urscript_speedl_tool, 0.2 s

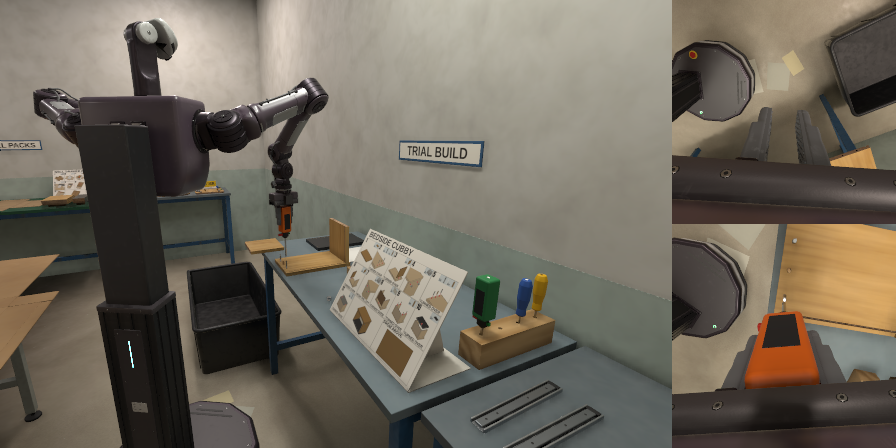R -213 333 1374, 0 100 0, 78 0 63, 42. L -794 193 1468, 0 100 0, 10 0 99, 22. Base. Camera 556, 0 24 97, 100 0 0

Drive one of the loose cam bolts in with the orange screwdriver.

speedl(in_tool([-0.001, -0.001, 0.001, 0.00, 0.00, 0.00]), a=5) # right
rq_move(181) # right
speedl(in_tool([0.000, 0.000, 0.000, 0.00, 0.00, 0.00]), a=5) # left
rq_move(203) # left
set_base([0.000, 0.000, 0.00])
